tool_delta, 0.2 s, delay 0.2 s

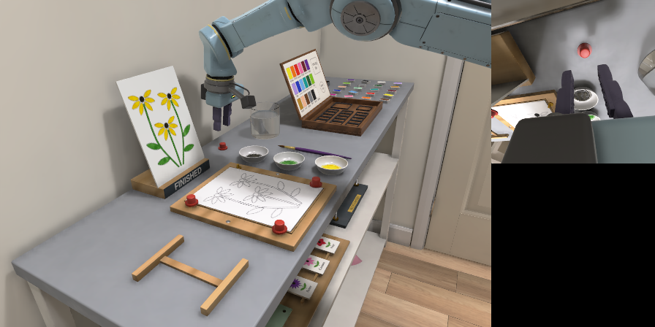R -79 284 804, -12 99 7, 51 0 86, 29. Camera 355, -2 44 90, 100 5 0

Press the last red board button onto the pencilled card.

R502511520500500500500
